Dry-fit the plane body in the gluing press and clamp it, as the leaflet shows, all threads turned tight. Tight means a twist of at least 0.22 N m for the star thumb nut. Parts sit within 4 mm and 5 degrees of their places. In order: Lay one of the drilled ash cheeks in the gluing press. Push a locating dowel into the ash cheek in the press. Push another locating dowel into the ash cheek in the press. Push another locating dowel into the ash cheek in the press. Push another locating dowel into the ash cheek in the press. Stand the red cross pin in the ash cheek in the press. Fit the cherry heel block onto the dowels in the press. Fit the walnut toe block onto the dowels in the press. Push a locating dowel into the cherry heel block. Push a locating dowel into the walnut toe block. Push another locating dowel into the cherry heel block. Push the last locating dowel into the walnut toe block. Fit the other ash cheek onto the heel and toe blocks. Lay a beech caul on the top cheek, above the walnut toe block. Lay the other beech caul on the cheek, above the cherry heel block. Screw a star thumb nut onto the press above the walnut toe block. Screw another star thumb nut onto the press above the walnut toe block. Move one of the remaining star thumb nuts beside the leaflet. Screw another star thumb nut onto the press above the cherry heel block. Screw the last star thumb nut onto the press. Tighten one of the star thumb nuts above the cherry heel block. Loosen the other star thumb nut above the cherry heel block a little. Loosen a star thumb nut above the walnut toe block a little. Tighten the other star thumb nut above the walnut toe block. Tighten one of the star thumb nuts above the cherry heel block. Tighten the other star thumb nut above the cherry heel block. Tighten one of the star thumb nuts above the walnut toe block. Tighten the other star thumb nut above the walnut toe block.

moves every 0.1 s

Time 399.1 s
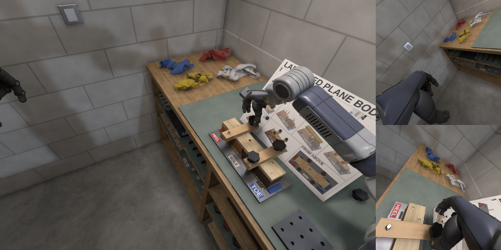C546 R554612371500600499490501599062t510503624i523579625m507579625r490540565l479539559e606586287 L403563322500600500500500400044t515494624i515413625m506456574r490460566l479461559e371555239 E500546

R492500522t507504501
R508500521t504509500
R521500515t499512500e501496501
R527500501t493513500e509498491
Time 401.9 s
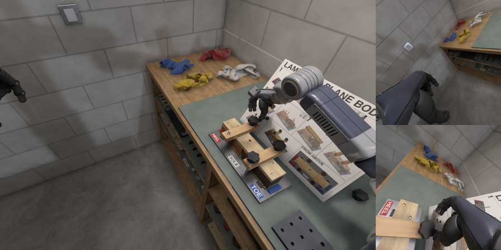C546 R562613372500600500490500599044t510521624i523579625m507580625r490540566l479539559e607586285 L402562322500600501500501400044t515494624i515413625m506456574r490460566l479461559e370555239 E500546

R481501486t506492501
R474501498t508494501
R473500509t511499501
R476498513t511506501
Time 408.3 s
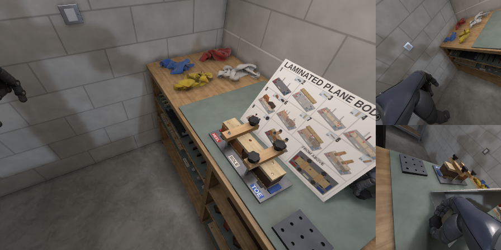C546 R635635308500600500407500535029t515525624i524568625m506569625r490540560l479540554e620590239 L403563322500600500500500400044t515494624i515413625m506456574r490460566l479461559e371555239 E500546

hold
Rt502520494r500501498l500501498
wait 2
Rr499501499l500501499
R499500499
hold
Rr500502499
R499499500
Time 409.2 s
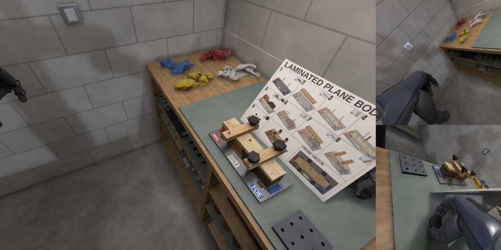C546 R635634308500600500407500536029t515525624i524568625m506569625r490542556l478542551e620590239 L403563322500600500500500400044t515494624i515413625m506456574r490460566l479461559e371555239 E500546

hold
hold
R501493495
R504487490
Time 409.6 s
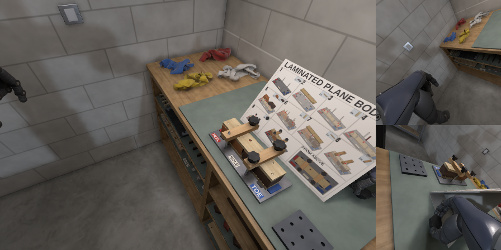C546 R635633307500600500407500536029t515525624i524568625m506569625r490543556l478542551e620589239 L403563322500600500500500400044t515494624i515413625m506456574r490460566l479461559e371555239 E500546

R507481482
R509477476
R510474474e503487484
R509474474e503486484
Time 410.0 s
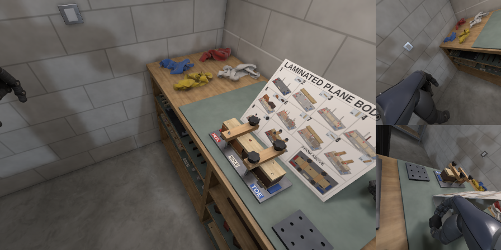C546 R638624299500600500407500536029t515525624i524568625m506569625r490543556l478542551e621586233 L403563322500600500500500400044t515494624i515413625m506456574r490460566l479461559e371555239 E500546

R503476480500499500500
R496479488
R487483497500498500500e501491492
R479486505500497500500e502489494
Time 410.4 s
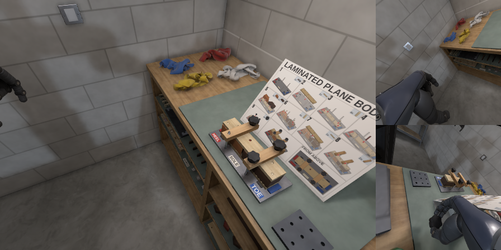C546 R637615293501600501406500534029t515525624i524568625m506569625r490543556l478542551e621582228 L403562323500600500500500400044t515494624i515413625m506456574r490460566l479461559e371555240 E500546

R470488513500497500500e502494500
R463490519500497500500e501501507
R459490524500496500500e501504513
R456490526500496501500e502502517
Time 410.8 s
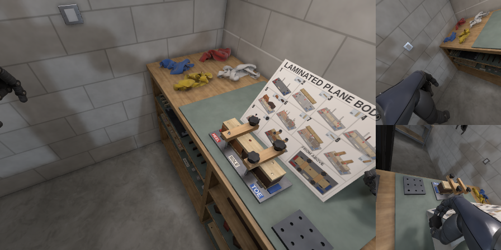C546 R622610302501600500404501529029t515525624i524568625m506569625r490543556l478542551e622581230 L403563323500600500500500400044t515494624i515413625m506456574r490460566l479461559e371555240 E500546

R455491526500496501500e503499519
R456490525500496500500
R456490525500496500500
R456490526501496501500
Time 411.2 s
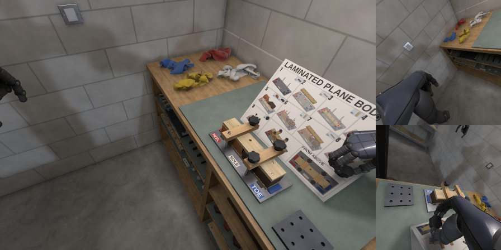C546 R605607312501600500403501524029t515525624i524568625m506569625r490543556l478542551e623580240 L403562322500600500500500400044t515494624i515413625m506456574r490460566l479461559e371555239 E500546

R456490526501495501500e500496532
R456490526501495500500e500491532
R455490525500496500500e498490535
R455490525500496501500e495492537
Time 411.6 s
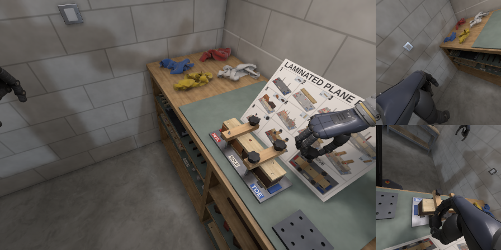C546 R583602325501600500401501516029t515525624i524568625m506569625r490543556l478542551e623577255 L403562322500600500500500400044t515494624i515413625m506456574r490460566l479461559e371555239 E500546

R456490526501496501500
R457491526501496500500
R457490526500496500500
R456490525500496500500e483486542
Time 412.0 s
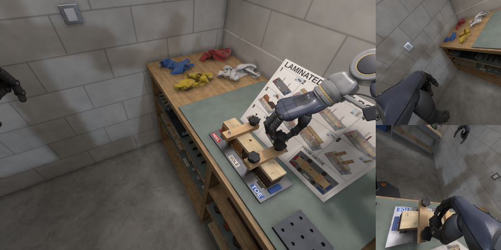C546 R564598337500600500400501510029t515525624i524568625m506569625r490543556l478542551e618574272 L403562322500600500500500400044t515494624i515413625m506456574r490460566l479461559e371555239 E500546

R456490525501496500500e481486539
R457491525501496500500e476493539
R461494523501496501500
R466498520500497501500
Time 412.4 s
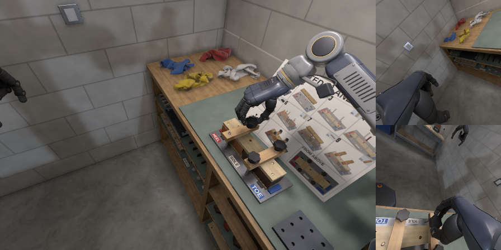C546 R545595348500600500400500503029t515525624i524568625m506569625r490543556l478542551e608570289 L403563322500600500500500400044t515494624i515413625m506456574r490460566l479461559e371555239 E500546

R474506515500498500500
R480514511501498500500
R487521507
R493526503
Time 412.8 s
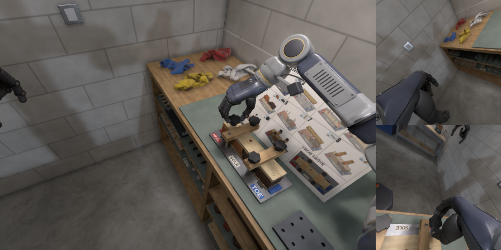C546 R536600354500600500400500500029t515525624i524568625m506569625r490543556l478542551e602572296 L403563322500600500500500400044t515494624i515413625m506456574r490460566l479461559e371555239 E500546

R497523501e498510500
R500517499500499500500
R501509499
hold
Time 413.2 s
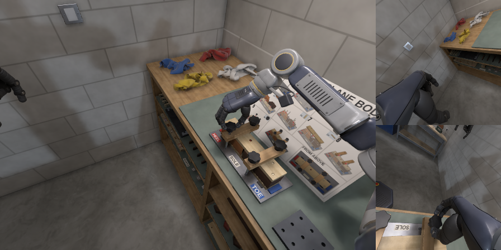C546 R535608354500600500400500500029t515525624i524568625m506569625r490543556l478542551e601575296 L403562322500600500500500400044t515494624i515413625m506456574r490460566l479461559e371555239 E500546

hold
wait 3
R502498498
hold
R501499499
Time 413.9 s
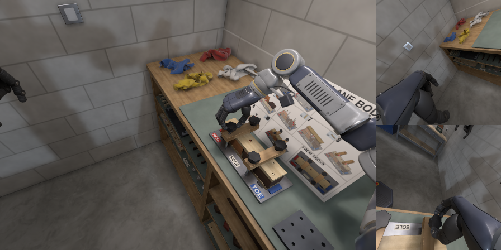C546 R535608354500600500400500500029t515525624i524568625m506569625r490543556l478542551e601575295 L403562322500600500500500400044t515494624i515413625m506456574r490460566l479461559e371555239 E500546

hold
hold
R500502499
R500504499
R500505499
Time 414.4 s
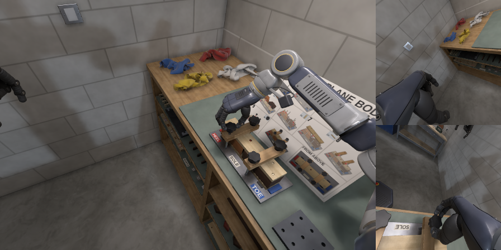C546 R535609354500600500400500500029t515525624i524568625m506569625r490543556l478542551e601576295 L403562322500600500500500400044t515494624i515413625m506456574r490460566l479461559e371555239 E500546

R501504499
R501504499
R501504499500504501500
R501503500501520500500
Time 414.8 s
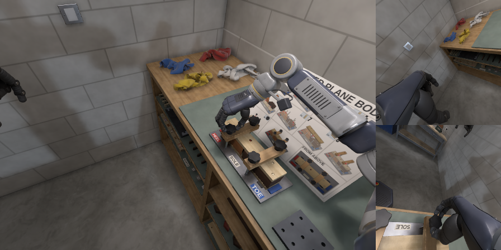C546 R535611354500600500400500502029t516525624i524568625m506568625r490543556l478542551e601577295 L403562322500600500500500400044t515494624i515413625m506456574r490460566l479461559e371555239 E500546

R501501500500537500500e519500480
R501501500500545500500
R502501500500546500500
R502501500500546500500i499491498m499490496
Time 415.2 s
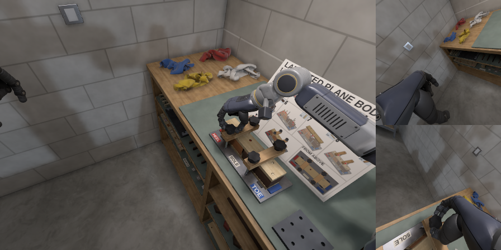C546 R535611355500600500414500551029t516525624i524568625m506568625r490543556l478542551e609577287 L403563322500600500500500400044t515494624i515413625m506456574r490460566l479461559e371555239 E500546

R502501500501543500500e502503496
R502501500501528501500
R501501500500512501500
R501501500500503500500
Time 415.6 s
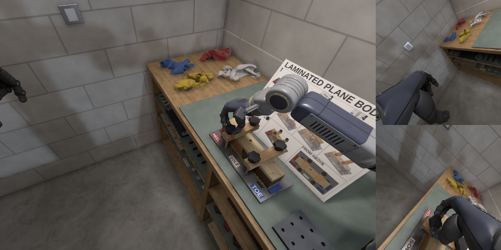C546 R535611355499600500450499586029t515525624i524568625m506568625r490543556l478542551e610578285 L403563322500600500500500400044t515494624i515413625m506456574r490460566l479461559e371555239 E500546

hold
R501501500t501517496i499493499m500493498
R496502500500497499500t500506499i500497500m500497499
R489504500500494499500t500499500i500501500m500501500
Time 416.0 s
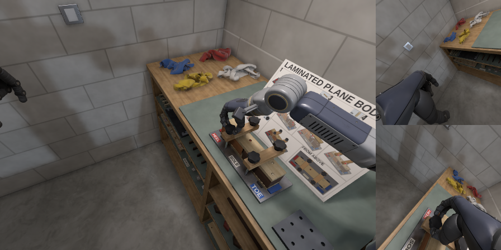C546 R534611355500600501449499586030t515523624i524567625m506568625r490543556l478542551e609577286 L403563322500600500500500400044t515494624i515413625m506456574r490460566l479461559e371555239 E500546

R482504502500493500500t500499500i500503500m500503500
R477502506500492500500t502500500i500505500m500505501
R479500516500492500500t501501499i500505500m500505500
R485500525500493501500t500499499i500509500m500508500r500499502l500500502e484497518
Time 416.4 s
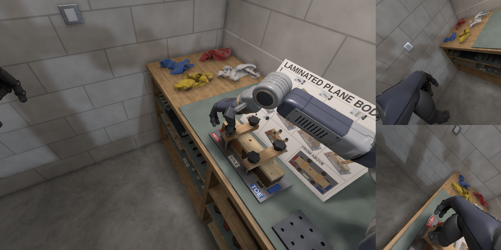C546 R526612358500600500439501580042t518515625i524572625m506572625r490543556l478542551e604578292 L403563322500600500500500400044t515494624i515413625m506456574r490460566l479461559e371555239 E500546

R501500525501493501500t497499499m500507500r500498506l501498505e491497510
R517500519501492500500t495498500r500499504l501497504
R526500505501492499500t493497500r500497504l501498504
R527501489500492500500t492493500r500498504l500500503
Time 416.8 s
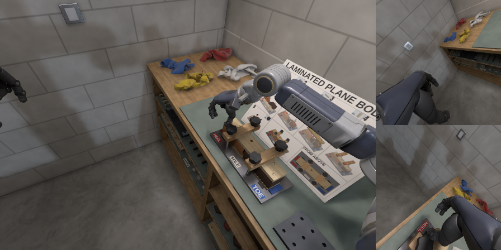C546 R530612365500600500431500573041t517523623i524579625m506579625r490541561l479539556e604577293 L403563322500600500500500400044t515494624i515413625m506456574r490460566l479461559e372555239 E500546

R516501476500492500500t495488501l500500503
R501501470500492500500t500487501
R486500476500492500500t503491501r500501502
R476500487500493500500t506496500l501500501e493497509
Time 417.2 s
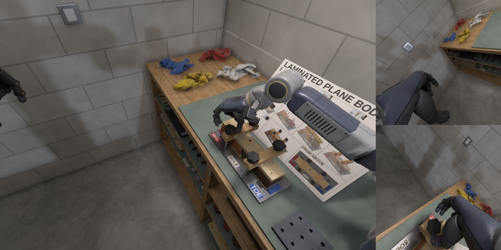C546 R531612356500600501424500565056t508508624i524579625m506579625r490540565l478539559e606580289 L402562322500600501500501400044t515494624i515413625m506456574r490460566l479461559e370555239 E500546

R474500502500493500500t507501501
R480500514500492500500t507507501
R494500520500492501500t502512500
R509500521500492501500t495516500
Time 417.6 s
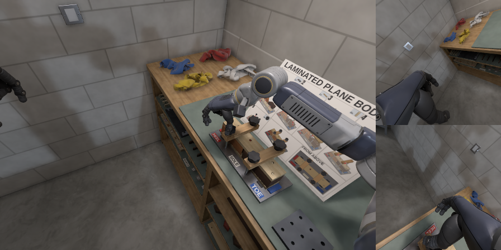C546 R523612359500600500418500557062t524502624i524579625m506579625r490540566l479539559e601579295 L403563322500600501500501400044t515494624i515413625m506456574r490460566l479461559e371555240 E500546

R521501513501492500500t488514500
R528502500501492500500t485504500
R524503485500492500500t486493501
R514503474500492500500t490484502e512504486
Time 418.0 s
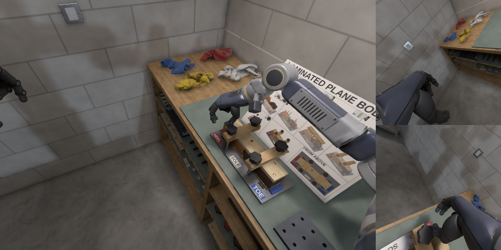C546 R531612360500600500412499547030t511534621i524579625m506579625r490540566l479539559e604580292 L403563322500600500500500400044t515494624i515413625m506456574r490460566l479461559e372555238 E500546

R497503472500492500500t498477503
R483502476499492500500t507477503
R474500489499492500500t514488502
R474500504500492500500t518501502
